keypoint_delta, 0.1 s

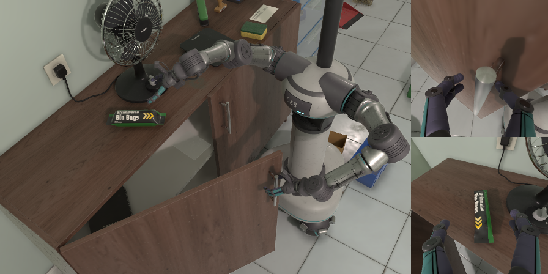R -242 793 893, -80 60 6, 7 0 100, 81, tips 0 -47 96, 8 45 97, -8 45 97. L 107 1045 693, -72 50 48, 55 0 83, 41, tips 0 27 96, 8 -26 97, -8 -26 97. Camera 1728, -7 75 65, 100 10 0

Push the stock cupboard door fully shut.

R500500500499500496500500505t500501500i500500500m500501500 L484500537504501504498501497t500501500i500500500m500500500
